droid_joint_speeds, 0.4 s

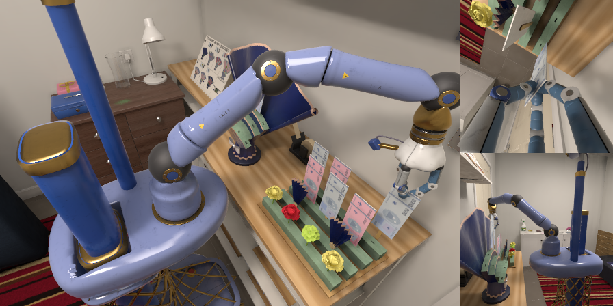R joints 11 45 -43 60 23 77 -47, 559 -347 272, 0 -16 -99, 100 0 0, 0, tips 0 -8 146, 6 4 146, -6 5 145. Torso joints 594. Base. Camera -1 -509 754, 34 68 -65, 88 -47 -2

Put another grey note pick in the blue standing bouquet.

[0.00, -0.23, 0.05, -0.05, -0.02, 0.49, 0.02, 1.00, 0.000, 0.000, 0.000, 0.003, -0.003, 0.001, 0.000, -0.003, 0.000, 0.000, 0.000, 0.000, 0.000]
